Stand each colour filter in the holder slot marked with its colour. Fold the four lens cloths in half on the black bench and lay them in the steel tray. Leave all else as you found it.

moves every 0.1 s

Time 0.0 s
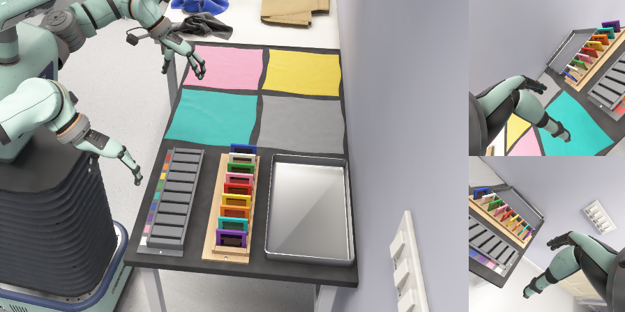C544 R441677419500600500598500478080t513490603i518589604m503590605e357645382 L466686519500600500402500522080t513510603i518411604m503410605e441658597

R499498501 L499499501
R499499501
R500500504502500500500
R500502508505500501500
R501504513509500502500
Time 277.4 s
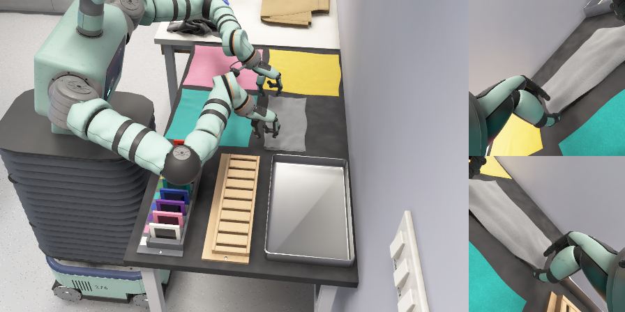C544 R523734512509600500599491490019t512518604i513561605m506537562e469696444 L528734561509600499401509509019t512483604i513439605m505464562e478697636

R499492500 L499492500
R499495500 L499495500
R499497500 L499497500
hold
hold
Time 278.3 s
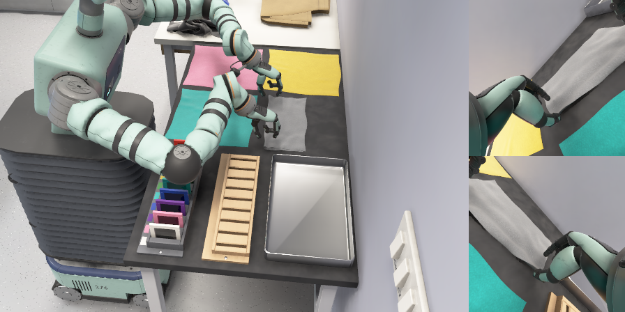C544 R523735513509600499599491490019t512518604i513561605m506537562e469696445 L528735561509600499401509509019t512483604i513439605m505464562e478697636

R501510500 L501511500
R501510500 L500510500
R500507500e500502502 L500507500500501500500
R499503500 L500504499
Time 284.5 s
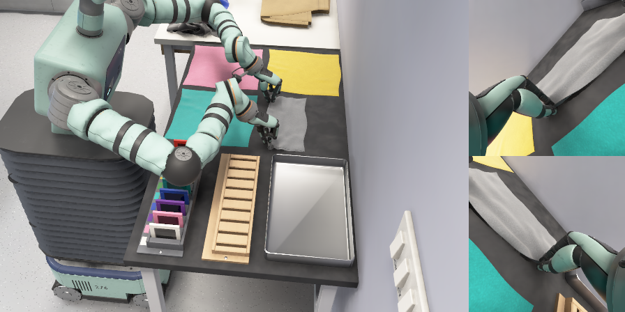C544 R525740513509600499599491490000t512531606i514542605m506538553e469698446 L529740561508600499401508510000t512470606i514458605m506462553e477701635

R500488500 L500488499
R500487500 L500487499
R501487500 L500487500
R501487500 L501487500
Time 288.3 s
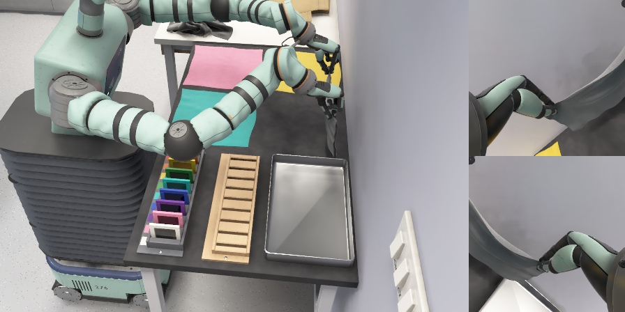C544 R562695487525597497596475491000t512531606i514542605m506538553e471679446 L567695535524597498404525510000t512470606i514458605m506462553e491678597

R503497492 L503496493
R502497496 L501497496
L500498499499500499500
hold
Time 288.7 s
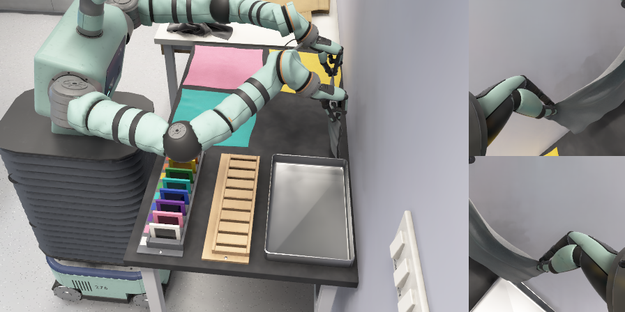C544 R563695484526597497596474491000t512531606i514542605m506538553e471679446 L568695533526597498404526509000t512470606i514458605m506462553e491678594

R498498501
hold
hold
hold
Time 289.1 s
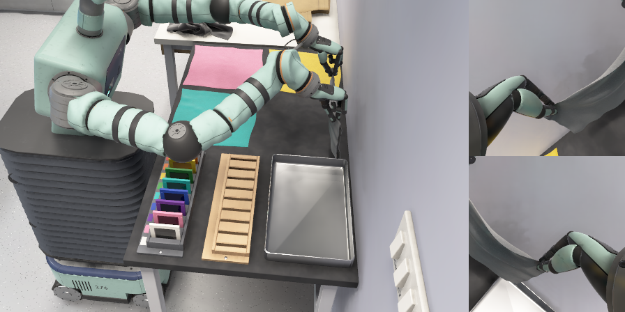C544 R563695484526597497596474491000t512531606i514542605m506538553e471679446 L568695533526597498404526509000t512470606i514458605m506462553e491678594

hold
hold
L498498501
hold
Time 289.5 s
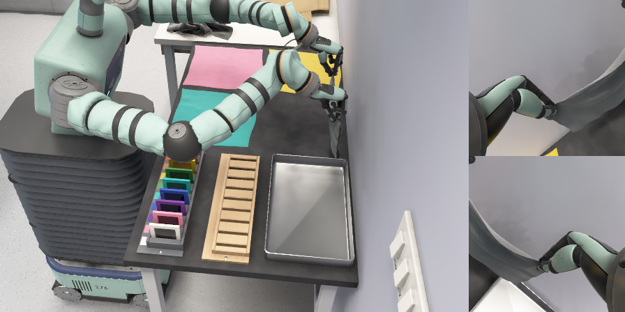C544 R563695484526597497596474491000t512531606i514542605m506538553e471679446 L568695533526597498404526509000t512470606i514458605m506462553e491678594

hold
hold
hold
B500499500
B500493500
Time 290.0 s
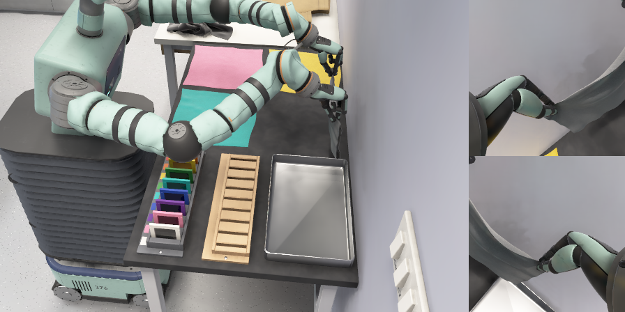C544 R563695484526597497596474491000t512531606i514542605m506538553e471679445 L568695533526597497404526509000t512470606i514458605m506462553e491678594

B500482500
B501469500
B501457500
B501448499
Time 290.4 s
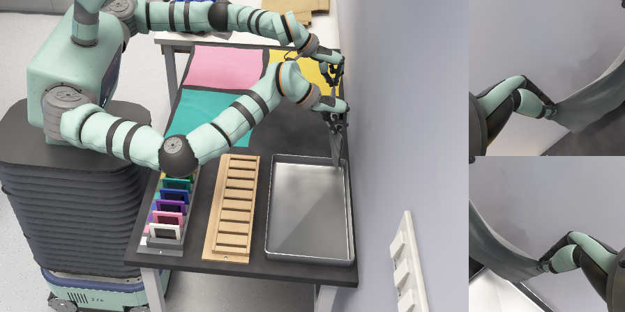C544 R562695469526597497596474491000t512531606i514542605m506538553e470679432 L567695517526597497404526509000t512470606i514458605m506462553e490678581

R498499497 B501442499
L498498501 B501439500
B501439500
B501442499
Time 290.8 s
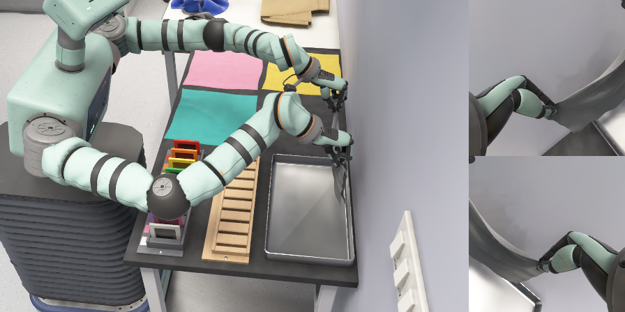C544 R560695441526597497596474491000t512531606i514542605m506538553e467679406 L565695490526597498404526510000t512470606i514458605m506462553e487678555

B500449499
B500457500
B501468500
B501481500
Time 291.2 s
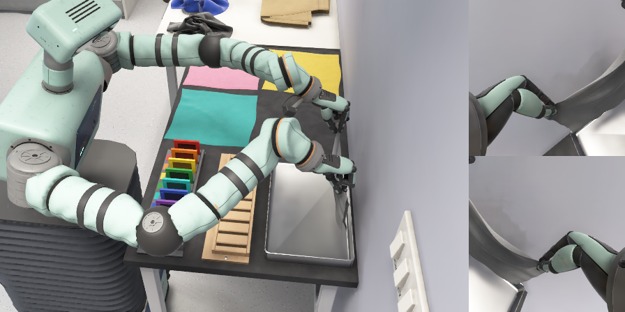C544 R558695424526597497596474490000t512531606i514542605m506538553e466679387 L563695472526597498404526510000t512470606i514458605m506462553e486678536

hold
hold
hold
hold
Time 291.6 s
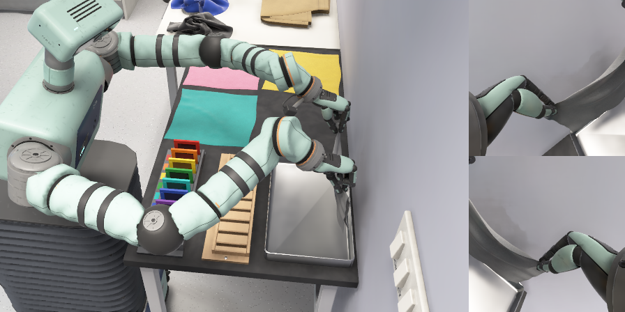C544 R558695425526597497596474491000t512531606i514542605m506538553e466679386 L563695473526597497404526509000t512470606i514458605m506462553e486678534

hold
hold
hold
hold
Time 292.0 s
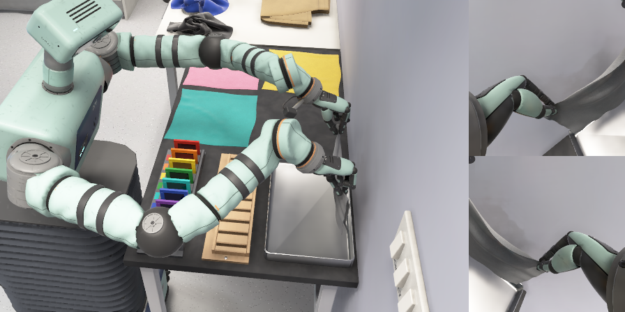C544 R558695424526597497596474490000t512531606i514542605m506538553e466679385 L563695472526597498404526510000t512470606i514458605m506462553e486678534

hold
hold
hold
hold
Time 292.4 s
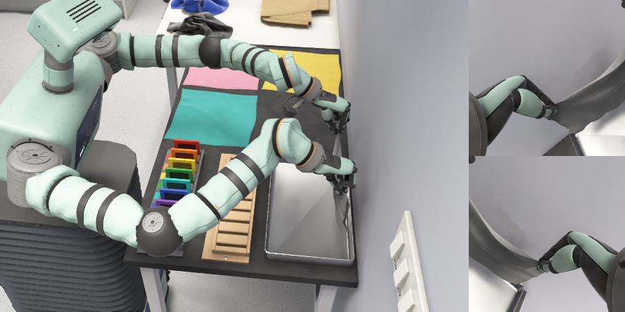C544 R558695424526597497596474491000t512531606i514542605m506538553e466679385 L563695472526597498404526510000t512470606i514458605m506462553e486678534

hold
hold
hold
hold
hold
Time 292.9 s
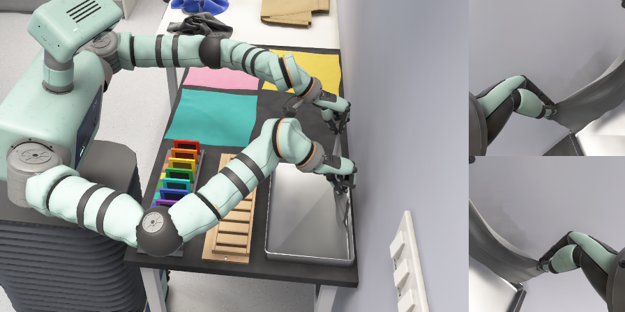C544 R558695424526597497596474491000t512531606i514542605m506538553e466679385 L563695472526597498404526510000t512470606i514458605m506462553e486678534

hold
hold
R499500500 L499500501
R500502501 L499502501
R501504501 L500504501
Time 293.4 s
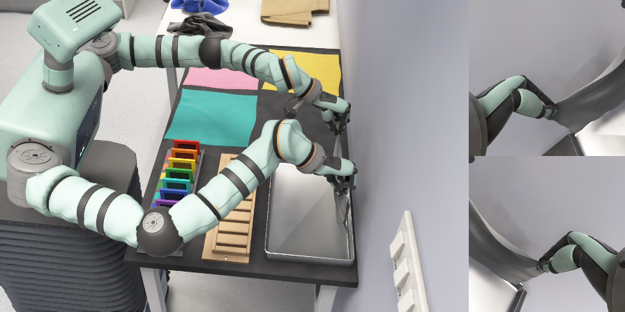C544 R559696424526597497596474491000t512531606i514542605m506538553e466679386 L563696472526597498404526510000t512470606i514458605m506462553e486678534

R502507501 L502507502
R503511502 L503511502
R504513502 L503514502
R504514501 L503515502
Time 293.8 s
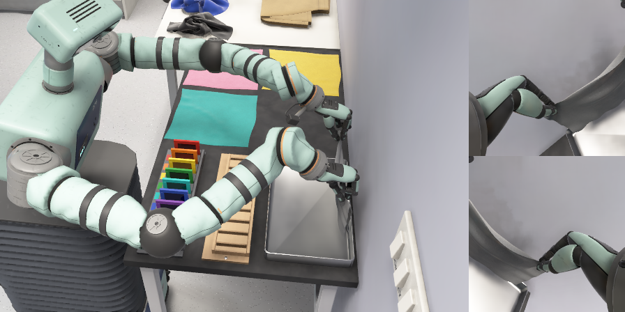C544 R561702424526597497596474490000t512531606i514542605m506538553e466682387 L565702473526597498404526510000t512470606i514458605m506462553e486681534

R502515502 L503515502
R500515502 L501515502
R498515501 L497515502
R495514501 L494514502
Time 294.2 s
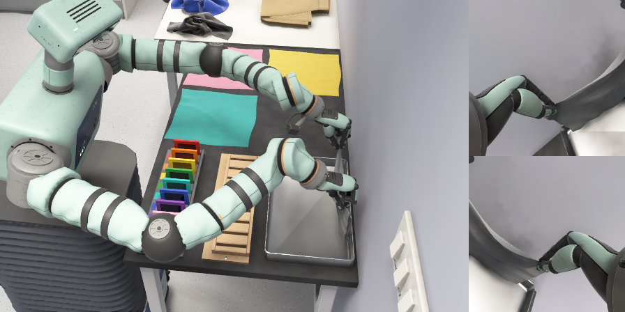C544 R561709425526597497596474491000t512531606i514542605m506538553e466686387 L566709474526597498404526510000t512470606i514458605m506462553e486685535

R492514501501499501500 L492514502500500501500
R490512501501500502500 L490512501500500502500
R488511501500500503500 L488511501500500503500
R487510502500500503500 L487510502500500503500
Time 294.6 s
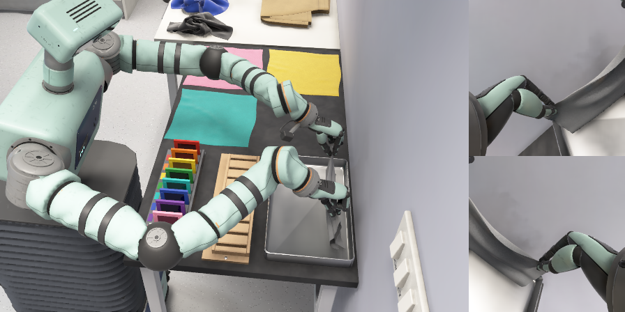C544 R557715425523597498597477491000t512531606i514542605m506538553e465689384 L562715474523597498403523510000t512470606i514458605m506462553e485689537

R486510502500500503500 L486511502500500503500
R486510502500500503500 L486510502500500503500
R487510502501500503500 L487510502500500503500
R487510502501500503500 L487510502500500504500e499503503
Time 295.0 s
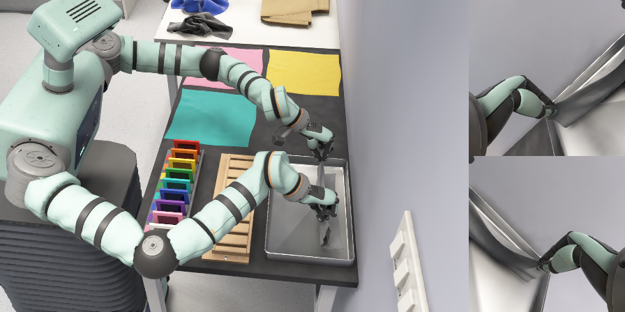C544 R551721426518598499598481490000t512531606i514542605m506538553e463692382 L556721474519598498402519509000t512470606i514458605m506462553e485693541

R487510501500500503500 L487510502501500504500
R487510501500500503500 L487510501501500503500
R487511502500500503500 L487511502500500503500
R487510502500500503500 L487510502500500503500
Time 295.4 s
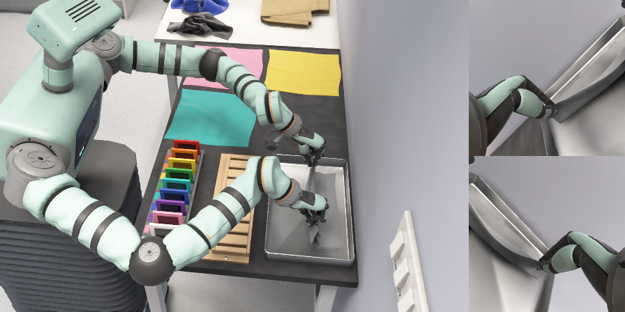C544 R546726426514599498598486491000t512531606i514542605m506538553e461694380 L550726475514599498401514510000t512470606i514458605m506462553e484694543

R487510502500500504500 L487510502500500503500
R487510502501500504500 L487510502500500503500
R487510502501500503500 L487510501500500503500
R487510501500500503500e498502496 L486510501501500503500
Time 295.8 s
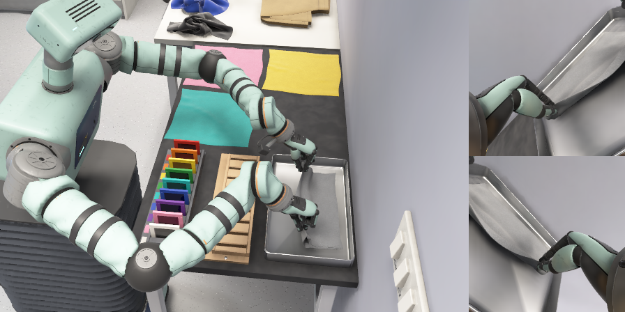C544 R540731427509600499599491490000t512531606i514542605m506538553e459696378 L545731475510600499401510510000t512470606i514458605m506462553e483698545

R487510501500500503500 L487510502501500503500
R487510501500500503500 L487511502500500503500
R488510502500500503500 L488510502500500503500
R489508502 L489509501500500503500
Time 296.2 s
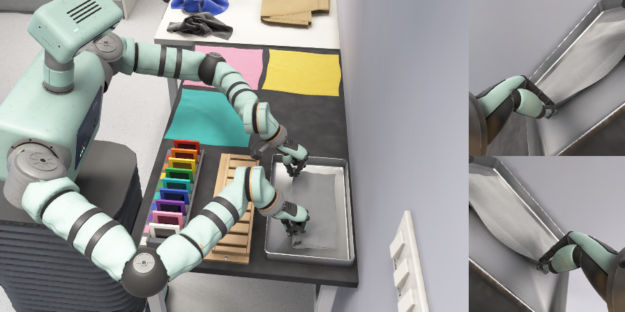C544 R535737428505600499599495490000t512531606i514542605m506538553e458697375 L540737476505600499401506510000t512470606i514458605m506462553e483701547

R491507501500500502500 L492507501
R494504500 L494504501501500501500
R497501501 L496502501501500501500
R498500501
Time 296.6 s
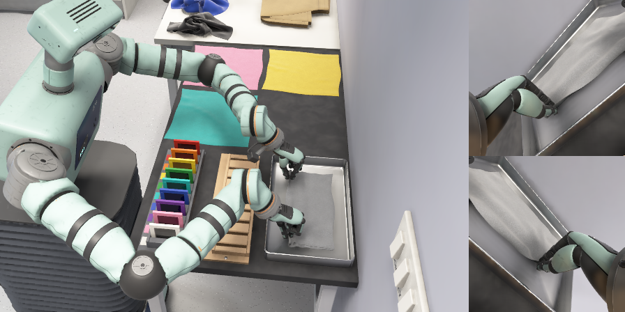C544 R533739428504600499599496490000t512531606i514542605m506538553e457698375 L538739476504600500401504510000t512470606i514458605m506462553e482702547

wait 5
L499498500
hold
hold
R499497500 L499498500t501485495
Rt502509497i501495498m500499502 L499497500t501492497i501504498m500500502
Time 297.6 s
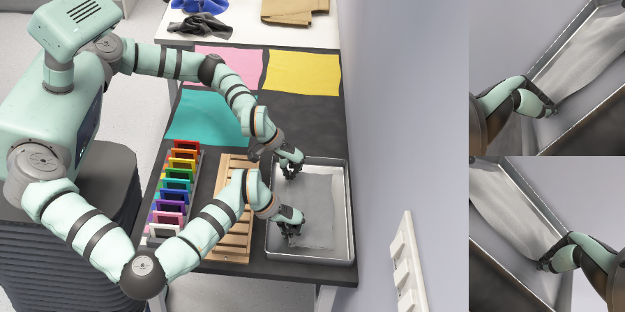C544 R533739427504600499599496490000t512531606i514542605m506538553e457698375 L538739476504600500401504510000t512470606i514458605m506462553e482702547

R499496501t501496499i499509501m500500505 L499496501t500504499i499491501m500501506
R499496501t501487499i498519501m500499508 L499496501t500512499i498481501m500500507
R499495501t501486499i498521500m500499507 L499495501t500513499i498478501
R499494500 L499494501i499483499m500500504
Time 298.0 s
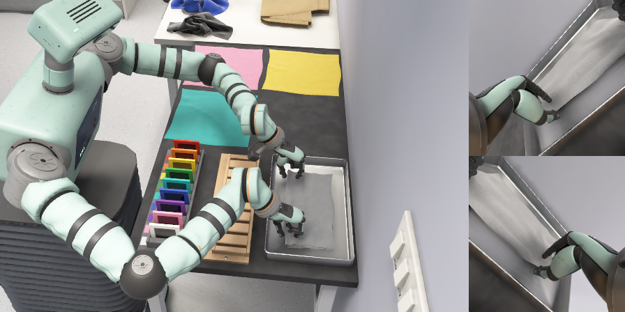C544 R533737428504600499599496490015t513520605i513559606m506536561e457698375 L538738476504600500401504510016t513480605i513441606m506463560e482702547

R499493500t500495500i500506499 L499493500t500505500i500494499m500500502
R499491501t500499500 L499491500t500501500
R499490501 L499490501m500500501
R499489500 L499489501
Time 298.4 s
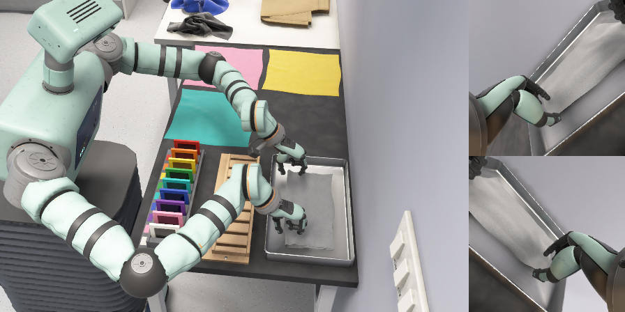C544 R533734428504600499599496490019t513517605i513562605m506536562e457696375 L538734476504600500401504510020t512483605i513438606m506463562e483700547

R499490500 L499490500e501493499
R499492501 L499492500
R499495501 L498495501
hold
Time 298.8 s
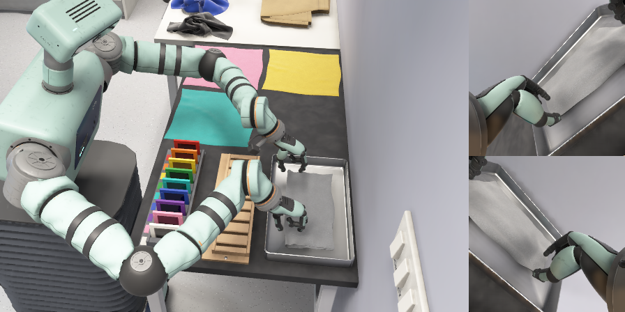C544 R533732428504600499599496490019t513517605i513562605m506536562e457694375 L538732476504600500401504510020t513483605i513438606m506463562e483698547

hold
L499498500
R498497500t500498500i500502500 L499497500t500502500i500498500
R497494501t500494500i500506500 L498494501t500506500i500495500
R497491502 L497491502
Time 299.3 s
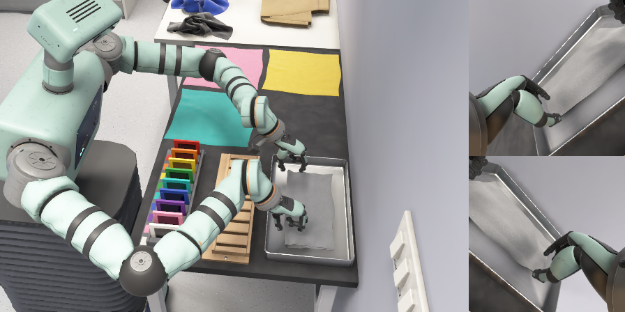C544 R533731428504600499599496490022t513515605i513564606m506536562e457694374 L538731476504600500401504510022t512485605i513436606m506463562e483697547

R494485504 L494485504
R489479507501500501500 L489479507
R481478513 L481478514
R473480519 L473480520500500501500
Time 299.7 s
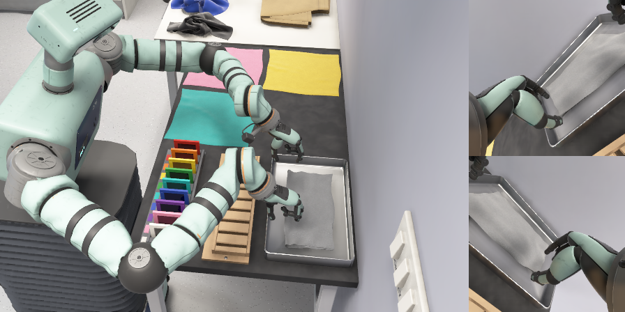C544 R528724431503600500599497490028t512512605i513568605m506536562e458690374 L533724479504600500401504510028t512489605i513433606m506463562e483694552

R469484523500500501500 L469484525500500502500
R467487525 L468488526
R467489526500500502500 L468490526500500502500
R467489525 L467489525
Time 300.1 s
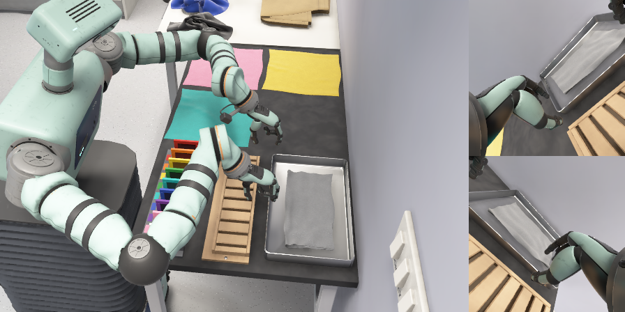C544 R514718441502600501599498490028t512511605i513568605m506536562e459685375 L520718490503600499401503510028t512489605i513433606m506463562e479690565

R467489525500500502500 L467489525501500502500
R467489525 L468490525
R472491521 L473491521501500502500
R478493516500500502500 L478493517
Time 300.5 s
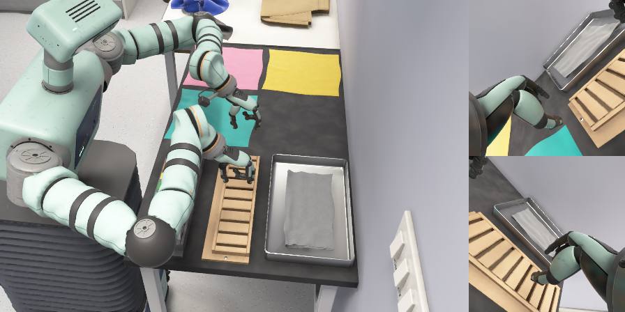C544 R501714451501600500599499490028t512511605i513568605m506536562e462678380 L506715500502600499401502510028t512489605i513433606m506463562e474684576

R485495510 L485495511500500502500
R491496506 L491496506
R495497503 L496497503
hold
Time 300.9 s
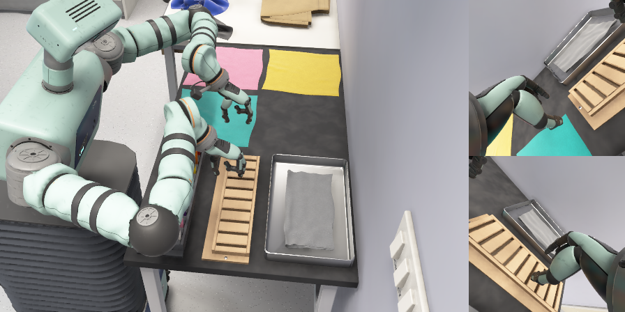C544 R497713455500600500600500490028t512511605i513568605m506536562e464675382 L502713504500600499401500510028t512489605i513433606m506463562e471681580

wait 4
R499498499
hold
R499499499
hold
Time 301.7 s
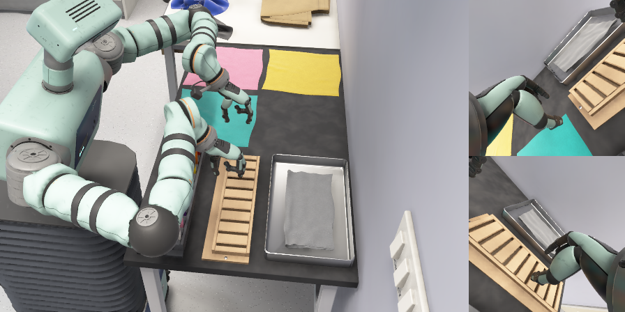C544 R497713454500600501600500490028t512511605i513568605m506536562e464675382 L502713504500600499401500510028t512489605i513433606m506463562e471681580

hold
hold
B498506500
B496517500
B493529500
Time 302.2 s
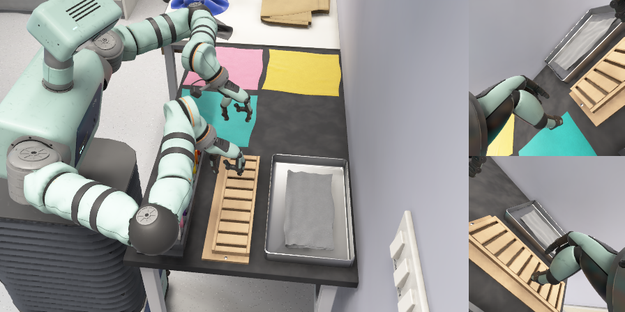C544 R496713458500600501600500490028t512511605i513568605m506536562e463675386 L501713507500600500401500510028t512489605i513433606m506463562e471681584

L498499506 B490540500
B488549500
B486555500
B485559500
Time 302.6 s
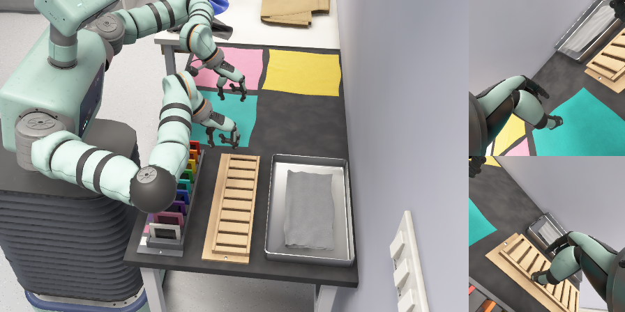C544 R493713482500600501600500490028t512511605i513568605m506536562e460675407 L498713532500600499401500510028t512489605i513433606m506463562e468681605

B485560500
B485559500
B486555500
B488548500
